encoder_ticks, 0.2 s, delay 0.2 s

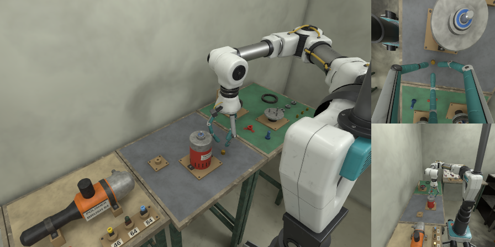R joints 98 40 -92 122 -89 89 -80, 388 -73 71, 0 0 -100, 95 -32 0, 30, tips 0 -21 200, 19 10 199, -19 10 200. Torso joints 273. Camera -57 424 662, 64 -46 -61, -60 -80 -2
3165,2507,1001,3432,1036,3058,1140,30,0,-21,200,19,10,199,-19,10,200,273

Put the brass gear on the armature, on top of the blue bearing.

3150,2509,991,3433,1015,3045,1142,30,0,-21,199,18,10,199,-19,10,200,273
